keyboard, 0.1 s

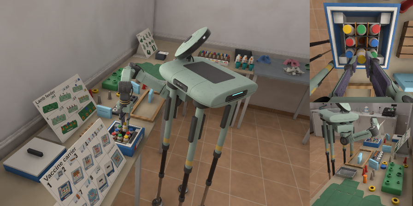R -130 827 1076, 0 100 0, -95 0 30, 21. Base. Camera 949, 3 53 85, 100 -7 0

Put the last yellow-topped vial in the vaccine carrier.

> f8 w1 x8
